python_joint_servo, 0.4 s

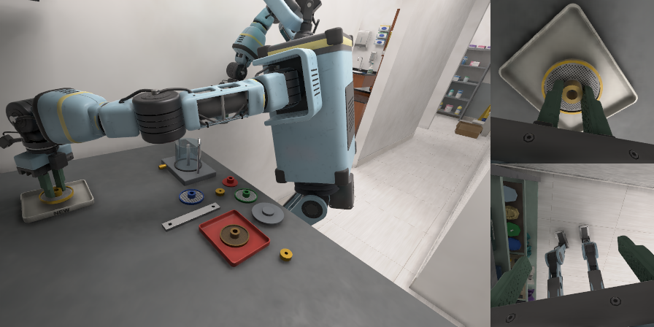R joints 159 -4 -147 122 -40 28 -115, 359 -71 118, 0 0 -100, 0 -100 0, 110. L joints 87 64 -73 51 84 -82 2, 491 643 40, 0 0 -100, 28 -96 0, 24. Torso joints 466. Base. Camera -173 918 461, 36 -81 -46, -88 -45 12
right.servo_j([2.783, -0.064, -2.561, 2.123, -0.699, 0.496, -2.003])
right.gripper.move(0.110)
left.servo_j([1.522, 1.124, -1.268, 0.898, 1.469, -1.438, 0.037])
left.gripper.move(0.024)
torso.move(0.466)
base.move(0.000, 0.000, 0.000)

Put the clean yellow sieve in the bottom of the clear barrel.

right.servo_j([2.784, -0.063, -2.561, 2.123, -0.699, 0.496, -2.003])
left.servo_j([1.589, 1.204, -1.254, 1.181, 1.458, -1.553, 0.241])
left.gripper.move(0.000)
